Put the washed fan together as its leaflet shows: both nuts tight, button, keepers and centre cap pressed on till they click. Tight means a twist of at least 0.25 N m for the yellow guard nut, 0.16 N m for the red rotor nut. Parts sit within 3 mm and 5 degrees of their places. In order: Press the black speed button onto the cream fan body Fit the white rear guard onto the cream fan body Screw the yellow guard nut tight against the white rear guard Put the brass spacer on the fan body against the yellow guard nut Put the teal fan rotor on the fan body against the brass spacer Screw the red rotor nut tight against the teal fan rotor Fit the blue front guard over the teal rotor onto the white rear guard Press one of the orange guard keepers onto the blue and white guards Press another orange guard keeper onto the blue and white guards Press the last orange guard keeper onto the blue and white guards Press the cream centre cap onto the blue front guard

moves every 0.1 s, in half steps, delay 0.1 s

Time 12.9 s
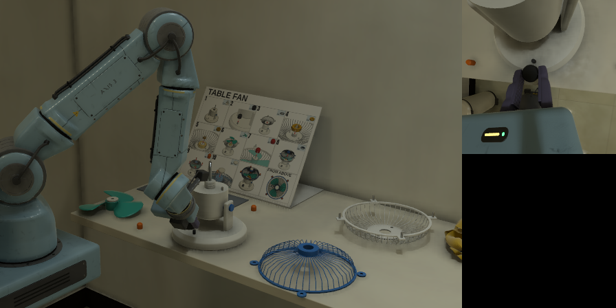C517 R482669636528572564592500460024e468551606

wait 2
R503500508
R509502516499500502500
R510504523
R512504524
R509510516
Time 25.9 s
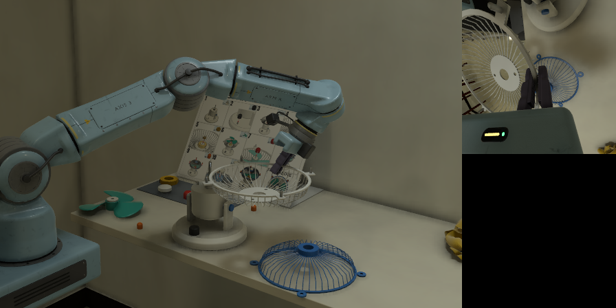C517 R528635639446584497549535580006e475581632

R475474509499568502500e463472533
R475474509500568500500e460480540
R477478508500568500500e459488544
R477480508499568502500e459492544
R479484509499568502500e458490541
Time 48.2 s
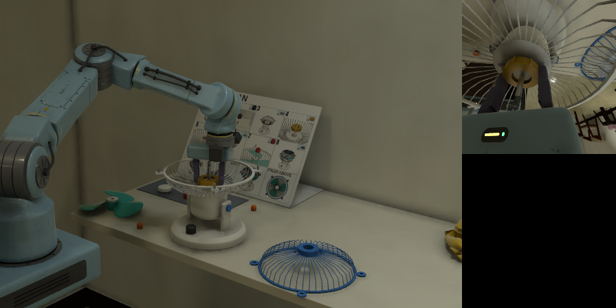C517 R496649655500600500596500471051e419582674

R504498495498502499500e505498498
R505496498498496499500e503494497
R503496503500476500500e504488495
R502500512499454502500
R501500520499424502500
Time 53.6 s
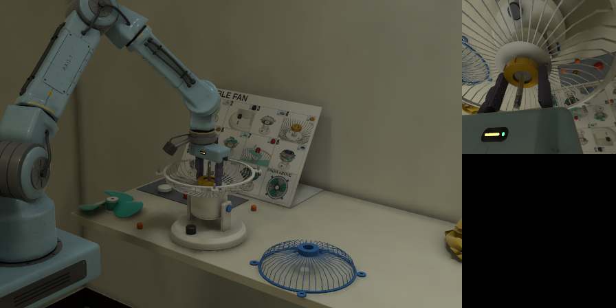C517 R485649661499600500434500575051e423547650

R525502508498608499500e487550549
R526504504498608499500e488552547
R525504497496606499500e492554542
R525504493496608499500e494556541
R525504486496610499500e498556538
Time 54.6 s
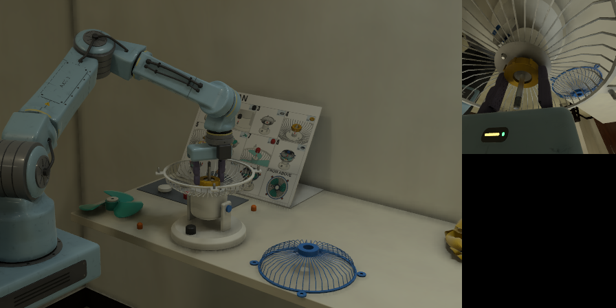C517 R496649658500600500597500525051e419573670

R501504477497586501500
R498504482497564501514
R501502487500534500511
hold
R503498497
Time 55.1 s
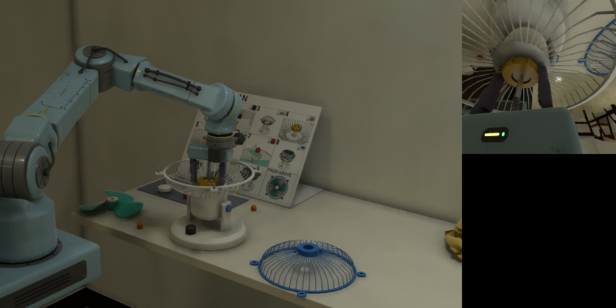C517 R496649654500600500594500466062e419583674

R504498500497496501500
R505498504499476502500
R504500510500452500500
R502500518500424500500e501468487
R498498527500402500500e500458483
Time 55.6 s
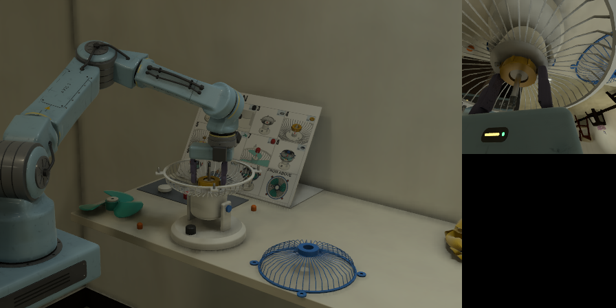C517 R497649655500600499600500491062e420580673

R493498527502394501500e500452478
R488500525502394501500
R482500523500394500500
R479498520500394500500
R475498514500390500500
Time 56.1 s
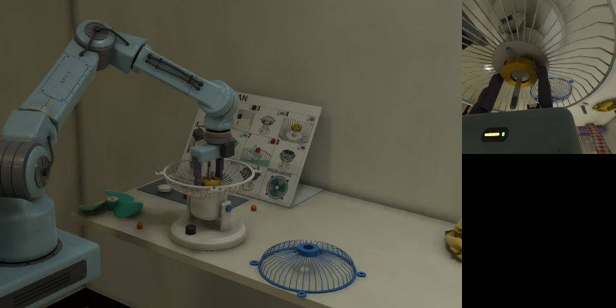C517 R494649662500600500562500579062e420568667

R475500507500392500500e500452468
R473500502499392502500e501454466
R473500498499392502500e505454461
R473498491500392500500e507452455
R475498488500394500500e512452453
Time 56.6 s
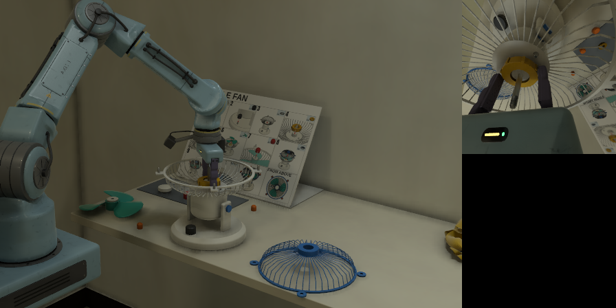C517 R487649663499600499464500593062e421554657

R479498483500394500500e517456451
R483500478502394501500e522462451
R489500474502392501500
R494498472500390500500
R498498471500392500500
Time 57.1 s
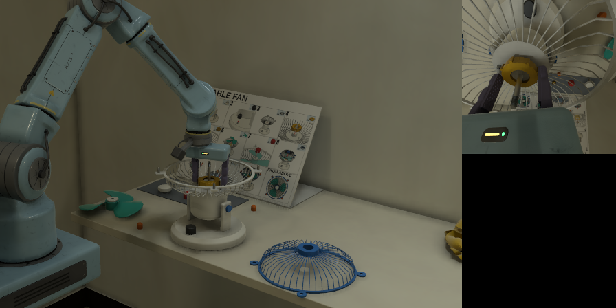C517 R483649657500600500402500518062e426542644

R504500474500392500500
R510500474500392500500e535486456
R514500475500392500500e533490459
R519500480502390501500e539494457
R524500484502398501500
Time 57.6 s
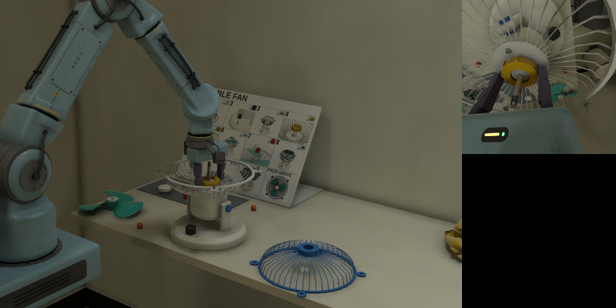C517 R485649651500600499433500426062e435537630

R522500489500414500500
R514500497500438500460
R509500504500468500460
R506500507500490500460
R500500504500500500460
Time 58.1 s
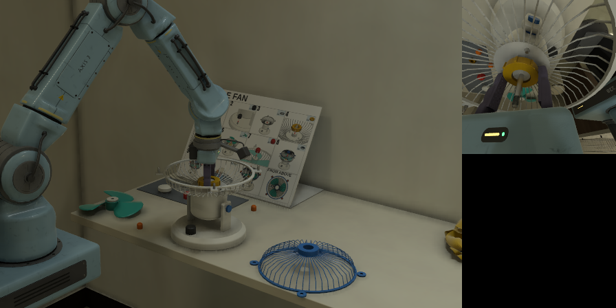C517 R489649649500600499486499401053e442537623

R499500504500502500490
R499500502500502500490
R499500502500500500490
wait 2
R494500504500524500500
R490500504500550500500
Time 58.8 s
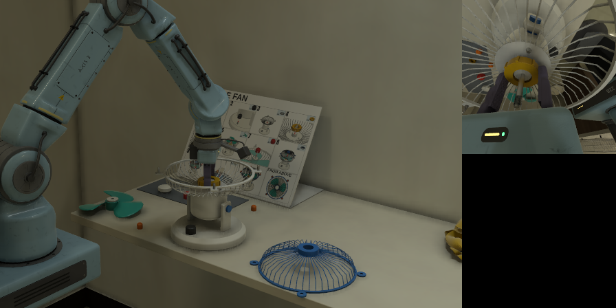C517 R489649649500600499486499401052e442537623

R484500509500578500500
R481500514500598500500e465504540
R482502519500608500500e462508547
R485502522500610500500e462512547
R490502524500610500500e464516548
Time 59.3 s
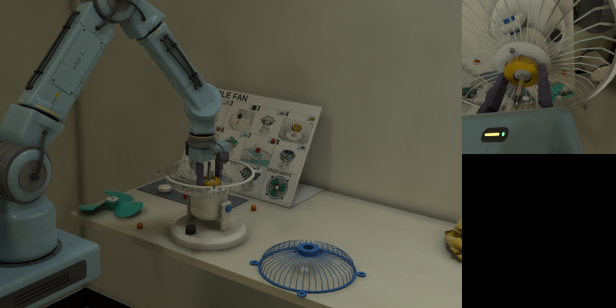C517 R485649652500600499423500436052e435538631

R494502526500610500500e467520549
R500502526500610500500e468524552
R505502526500610500500e470530553
R510502523500608500500e473534552
R515502521500612500500e477538553
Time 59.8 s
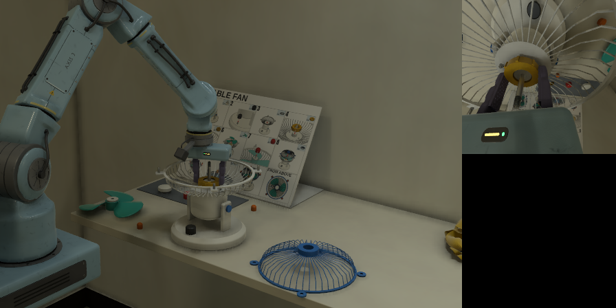C517 R484649658500600500405500532052e426543644

R519502518500612500500e481542553
R523502513498612499500e482546551
R525502508498608499500e488550547
R526502504498610499500e490552546
R527502498499610497500e492552542
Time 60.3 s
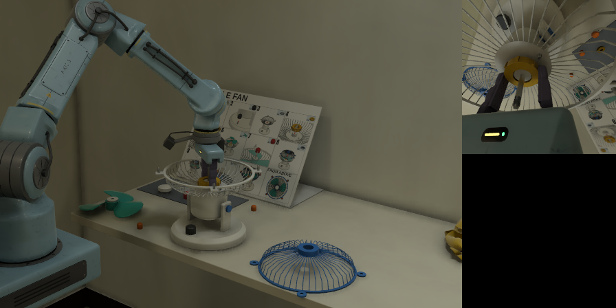C517 R488649662499600499479500598052e421554657

R526502493499610497500e494554541
R524502488499610497500e495556539
R522502483498612499500e497558535
R517502479496612499500
R514502475496612499500
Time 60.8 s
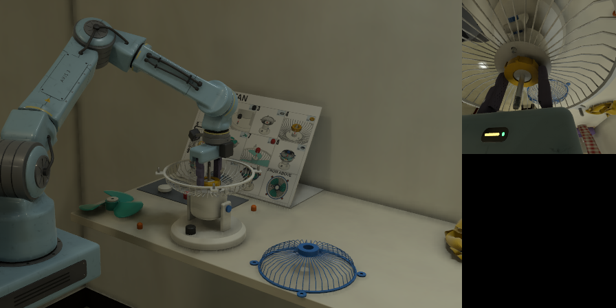C517 R494649661499600501571500570052e420568667

R509502473498610499500
R504502474497608501500e498558527
R500502478497588501500
R498502482497562501514
R500502489497536501511
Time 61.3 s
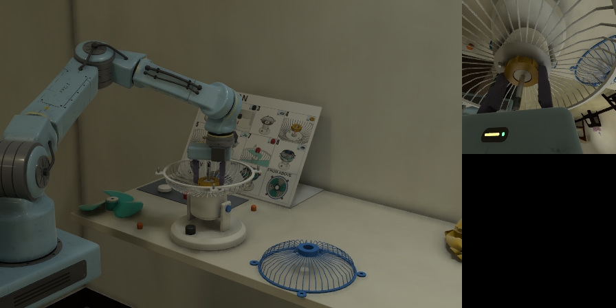C517 R496649655500600500598500482052e419581674

R502502494
R505498498500502500500
R505496498500496500500
R505496504500478500500
R504498512500454500500
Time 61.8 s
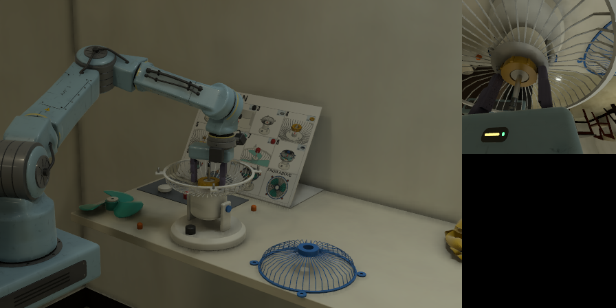C517 R497649654500600499595500468063e420583674

R501500520502424501500
R498500527502402501500e501456481
R493498527500394500500e497454480
R488498525500394500500e496452477
R482498523502392501500e498450473
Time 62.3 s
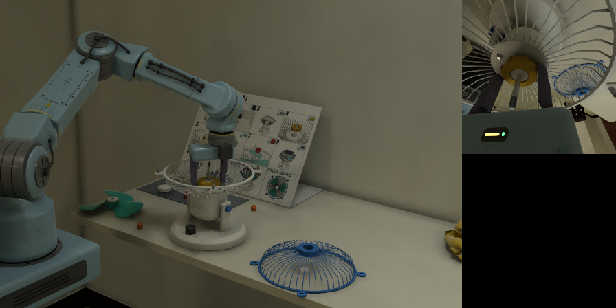C517 R497649659500600499592500539063e420573670

R479500520500390500500
R475500514500392500500
R473498509499392502500
R473498502499392502500e501452464
R473500498500394500500e502454462
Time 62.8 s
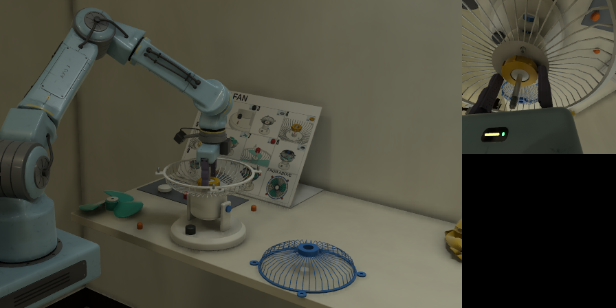C517 R491649663500600499514501599063e420559661

R473500491500394500500e508452458
R475498486500394500500e514454454
R479500483502392501500e517456451
R483500478502390501500
R489498474500392500500
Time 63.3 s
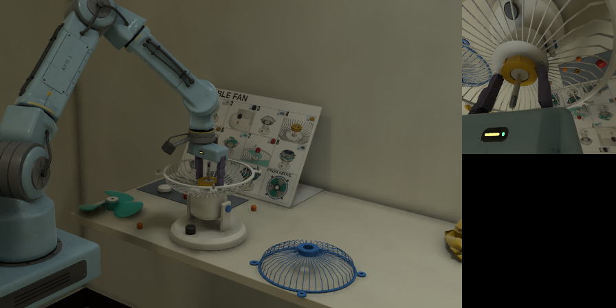C517 R484649661500600500423500564063e423546649

R493498474500392500500
R500500472500394500500
R505500472500392500500e532480452
R510500474500392500500e532486457
R513500477500390500500e537490457
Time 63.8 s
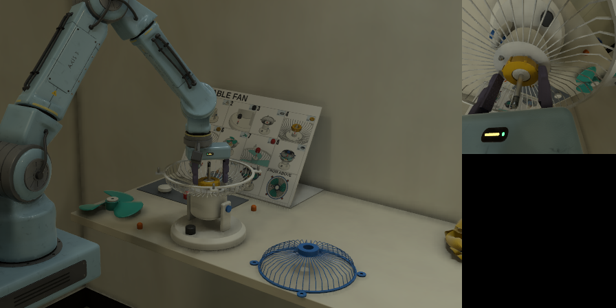C517 R483649654500600499405500468063e431538635

R521500480502392501500e539492455
R522498483501396503500e538498459
R522500489500414500500
R517500496500438500460
R507500503500468500460
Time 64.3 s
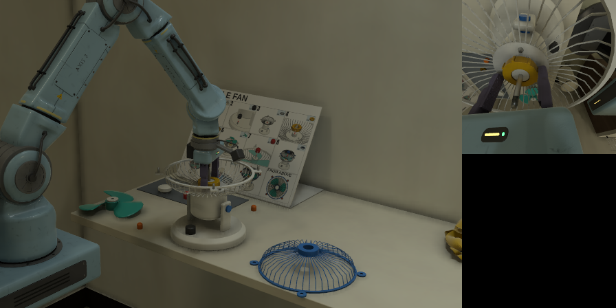C517 R488649649500600499471499404063e440537625

R504500506500490500460
R500500504500500500460
R500500504500500500490
R501500503500500500490
R501500503500502500490
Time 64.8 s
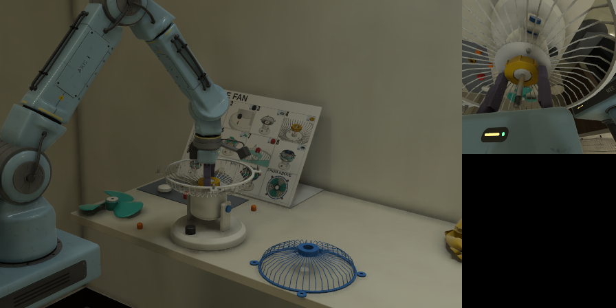C517 R489649649500600499486499401052e442537623

hold
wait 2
R496500505500524500500
R489500506500550500500
R486502509500576500500
R481502514500596500500
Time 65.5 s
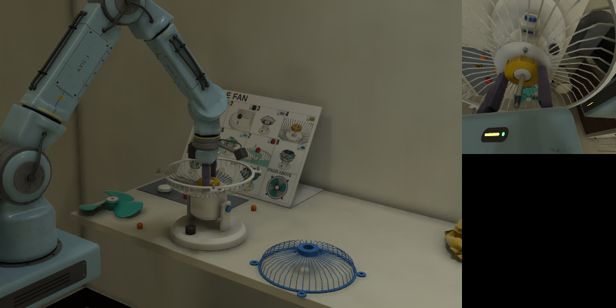C517 R488649650500600499469499405052e441537625

R482502519500606500500e463506545
R486502520500608500500e460510551
R490502524500610500500
R494502526498608499500
R500502526498608499500
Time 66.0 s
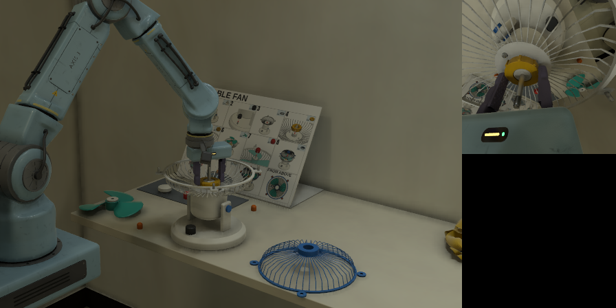C517 R484649654500600500405500470052e431539636

R505502526500608500500e468530552
R510502523500610500500e470534555
R515502521500608500500e475536552
R519502518501608498500
R520502514499608497500
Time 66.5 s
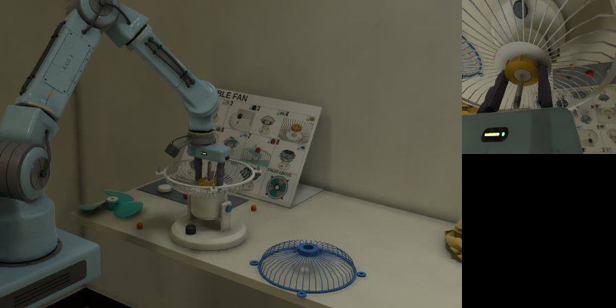C517 R485649660499600499423500564052e423546649

R524504510498610499500
R525504503498608499500e487552549
R526504500499608497500e488556547
R526506495497610497500e491558544
R523506490496610499500e495558539
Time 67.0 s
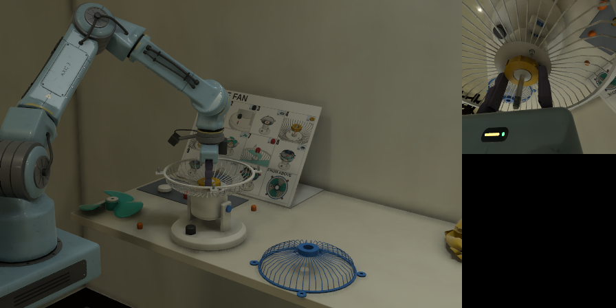C517 R491649662499600500512500599052e420558661

R521506485498606499500e498558538
R516506481498606499500
R513506477498606499500
R509506478497598501500
R504506478497590501500e499552523
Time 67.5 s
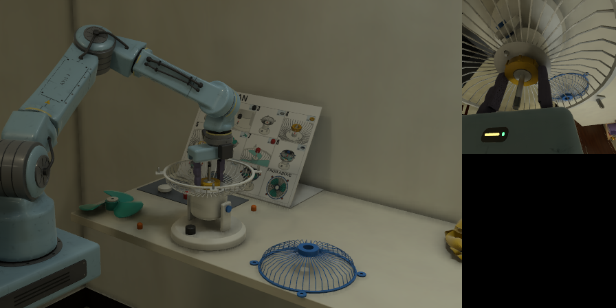C517 R496649659500600501590500544052e419572670

R501506481497576501500
R498506484497560501500
R498506488497546501500
R497506490497538501500
R497506492497528501500
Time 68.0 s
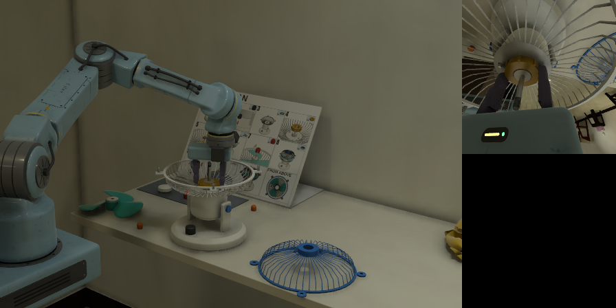C517 R496649655500600500598500481052e419581674

R497506492500522500500
R498506495500514500500
hold
hold
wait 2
R498506499500514500500
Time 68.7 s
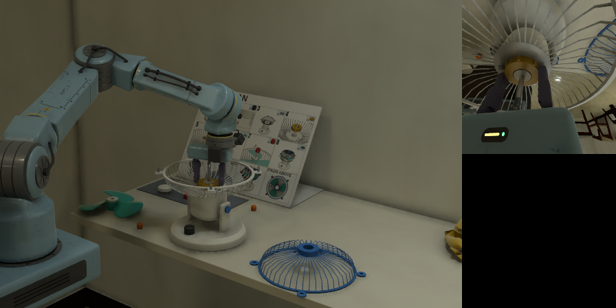C517 R496649654500600500595500468052e419583674

R497506497500524500500
R498506495498530499500
R498506495498528499500
R499506497499520497500
hold
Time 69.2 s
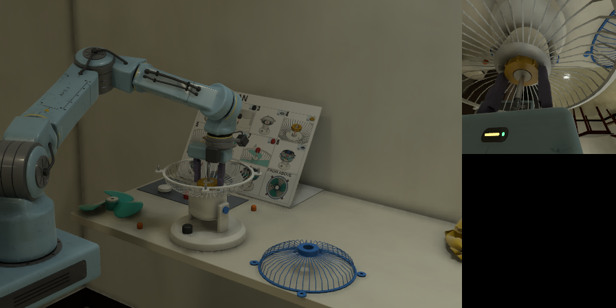C517 R496649653499600499588501453052e419584675

hold
hold
hold
R498506499500516500500
R497506497500526500500
R495504496499530497500
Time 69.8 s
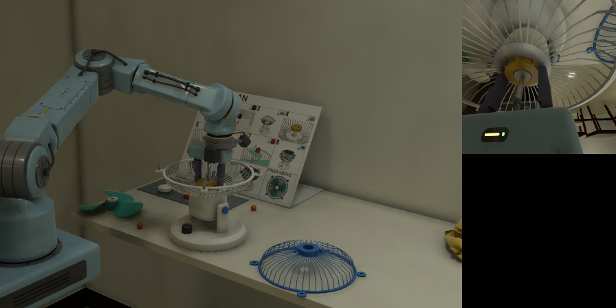C517 R495649652499600500584501446052e419585675

R497504497499528497500e494528510
hold
R500504500500508500500
hold
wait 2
R501504498500504500515
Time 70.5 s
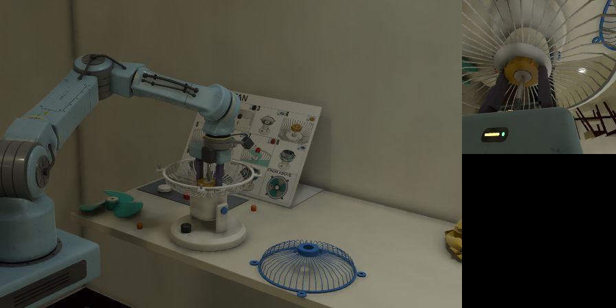C517 R495649652499600500576500435051e418589677

R503502497500504500511
hold
hold
hold
hold
hold
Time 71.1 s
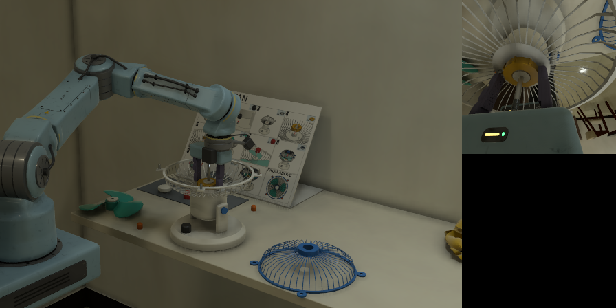C517 R495650651499600500575500434062e419589676

R500492500
R500478500
R500456500499500497500
R499440502
R501436503
R502444501
